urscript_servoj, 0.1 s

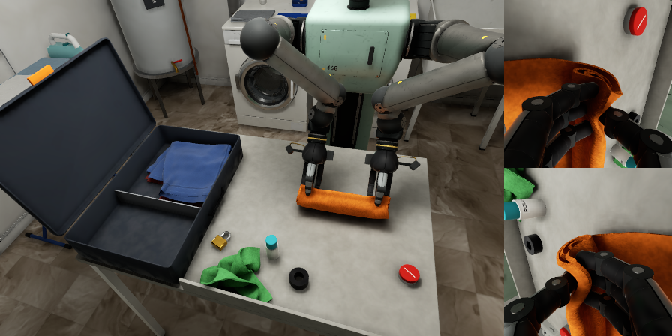R joints 114 0 -128 131 -72 -37 40, 479 -57 84, 66 0 -75, -75 -2 -66, 7, tips 0 -18 145, 23 -2 144, 0 7 146, -23 -1 144. L joints 111 21 -129 140 -74 -47 29, 473 149 86, 66 1 -75, 75 -1 66, 6, tips 0 16 145, 23 1 145, 0 -8 146, -23 0 145. Torso joints 685. Base. Camera 1142 62 853, -65 -30 -70, -32 94 -10
servoj([1.9967, -0.0044, -2.2272, 2.2818, -1.2539, -0.6432, 0.6956]) # right
rq_move(241) # right
set_thumb([0.000, -0.018, 0.145]) # right
set_index([0.023, -0.002, 0.144]) # right
set_middle([0.000, 0.007, 0.146]) # right
set_ring([-0.023, -0.001, 0.144]) # right
servoj([1.9357, 0.3618, -2.2543, 2.4366, -1.2865, -0.8221, 0.4986]) # left
rq_move(242) # left
set_thumb([0.000, 0.016, 0.145]) # left
set_index([0.023, 0.001, 0.145]) # left
set_middle([0.000, -0.008, 0.146]) # left
set_ring([-0.023, 0.000, 0.145]) # left
set_torso([0.685])
set_base([0.000, 0.000, 0.0000])

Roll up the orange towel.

servoj([1.9939, -0.0012, -2.2304, 2.2756, -1.2506, -0.6470, 0.6881]) # right
rq_move(255) # right
set_thumb([0.000, 0.009, 0.131]) # right
set_index([0.023, -0.010, 0.140]) # right
set_middle([0.000, -0.008, 0.140]) # right
set_ring([-0.023, -0.009, 0.140]) # right
servoj([1.9322, 0.3699, -2.2556, 2.4297, -1.2791, -0.8267, 0.4843]) # left
rq_move(255) # left
set_thumb([0.000, -0.011, 0.131]) # left
set_index([0.023, 0.011, 0.140]) # left
set_middle([0.000, 0.006, 0.140]) # left
set_ring([-0.023, 0.009, 0.140]) # left
set_base([0.000, 0.000, -0.0001])
